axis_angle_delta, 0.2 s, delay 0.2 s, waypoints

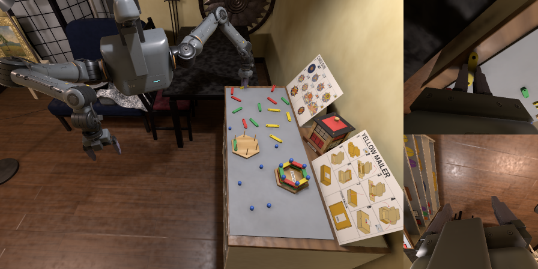R 463 -223 278, 0 0 -100, 0 -100 0, 94. L -104 695 21, 21 -7 -98, 90 39 17, 17. Base. Camera 1121 44 1011, -65 16 -75, 28 96 -4

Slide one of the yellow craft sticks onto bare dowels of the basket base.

left position: 0.0 0.0 1.4; rotation: -0.94 0.28 0.22 0.5; gripper: 0.0
base: 0.0 0.0 0.0
